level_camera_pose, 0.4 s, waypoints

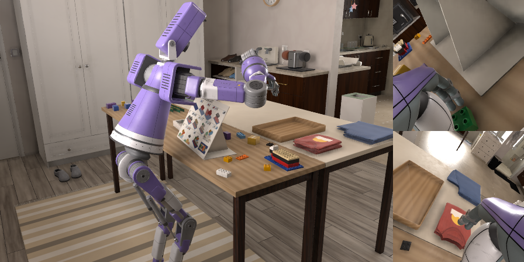R 340 385 1804, -1 100 0, 92 1 40, 96, tips 15 -11 123, 23 105 125, 6 106 125, -10 41 66. L 74 674 2209, 0 100 0, -19 0 98, 46, tips 15 -17 124, 23 -78 125, 6 -78 125, -10 -41 66. Base. Camera 1498, -1 30 95, 100 3 0
R585596701499600500592501540096t500500500i500500500m500500500r500500500 L519669802500600500481500598046t500500500i500500500m500500500r500500500 B500500500

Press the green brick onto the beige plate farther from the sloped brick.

Ri500501500m500500501 L519669802500600500481500598023t500489500i500512500m500512500
